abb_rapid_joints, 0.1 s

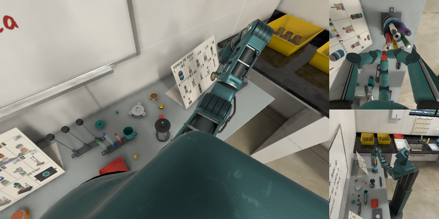R joints 90 65 60 25 -92 148, 125 -613 1127, 0 0 -100, -65 76 0, 10, tips 0 -14 151, 12 7 151, -11 6 151. Torso joints 712. Base. Head -56 57. Camera 69 -58 1593, 31 -45 -84, -83 -56 0
MoveAbsJ [90.2,65.3,59.7,25.0,-92.4,147.8], vmax, fine, tool0;
g_MoveTo 10.3;
Set_thumb [0.0,-13.9,151.5];
Set_index [11.7,6.7,151.4];
Set_middle [-11.2,6.5,151.2];
Set_torso [712.1];
Set_base [0.0,0.0,0.0];
Set_head [-55.6,57.3];

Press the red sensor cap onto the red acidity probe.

MoveAbsJ [91.2,68.3,54.5,24.4,-90.1,146.9], vmax, fine, tool0;
g_MoveTo 0.0;
Set_thumb [0.0,3.4,141.9];
Set_index [-9.3,-7.2,136.4];
Set_middle [9.7,-5.5,137.3];
